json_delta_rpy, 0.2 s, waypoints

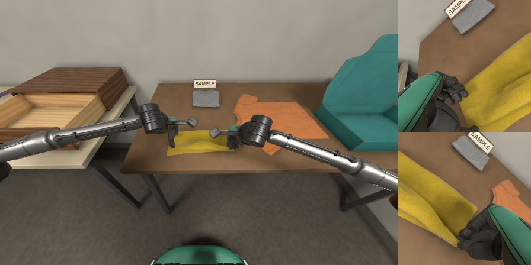R 496 -129 29, 0 0 -100, 100 -1 0, 0, tips 15 45 124, 22 52 126, 4 48 126, -12 47 122, -28 49 109. L 528 103 41, 0 0 -100, -100 0 0, 51, tips 15 -14 124, 21 -80 125, 4 -80 126, -12 -81 121, -27 -83 109. Base. Head 0 36. Camera 163 0 452, 70 0 -72, 0 -100 0

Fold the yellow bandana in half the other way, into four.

{"right": {"position": {"x": -0.8, "y": 0.0, "z": -2.4}, "thumb": {"thumb_x": 5.9, "thumb_y": 38.7, "thumb_z": -22.4}, "index": {"index_x": -3.3, "index_y": -25.4, "index_z": -13.2}, "middle": {"middle_x": 0.9, "middle_y": -12.2, "middle_z": -7.7}, "ring": {"ring_x": 0.0, "ring_y": -0.1, "ring_z": 0.0}, "little": {"little_x": 0.5, "little_y": 0.0, "little_z": -0.1}}, "left": {"thumb": {"thumb_x": 0.0, "thumb_y": 0.2, "thumb_z": -0.3}, "index": {"index_x": 0.4, "index_y": -0.2, "index_z": -0.2}, "middle": {"middle_x": 0.1, "middle_y": 0.0, "middle_z": 0.2}, "ring": {"ring_x": 0.0, "ring_y": -0.1, "ring_z": 0.0}, "little": {"little_x": 0.4, "little_y": 0.0, "little_z": -0.2}}, "base": {"forward": 0.0, "left": -0.1, "turn_left": 0.0}}
